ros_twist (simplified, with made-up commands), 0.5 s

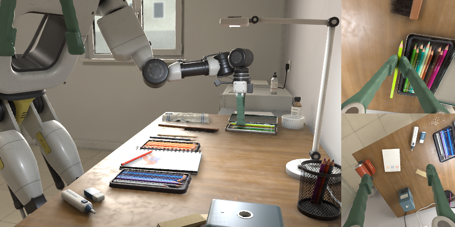R 520 -401 333, 0 0 -100, 0 100 0, 124. L 598 447 49, 5 -5 -100, -17 98 -6, 5. Camera 952 -764 332, -47 86 -20, 88 48 0

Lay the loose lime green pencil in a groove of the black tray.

right_twist: {linear: {x: 0.000, y: 0.000, z: 0.000}, angular: {x: 0.00, y: 0.00, z: 0.00}}
right_gripper: {position: 0.124}
left_twist: {linear: {x: -0.012, y: 0.045, z: 0.000}, angular: {x: 0.00, y: 0.01, z: 0.04}}
left_gripper: {position: 0.005}
